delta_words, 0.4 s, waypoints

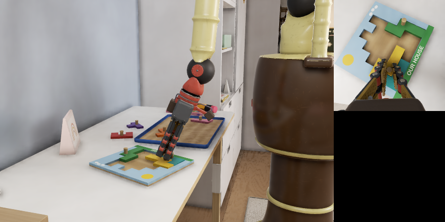R -9 354 1016, -39 92 6, 15 0 99, 13. Camera 400, 0 22 98, 100 1 0

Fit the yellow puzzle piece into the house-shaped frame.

R right 1 down 3 tipaway 0 open 14
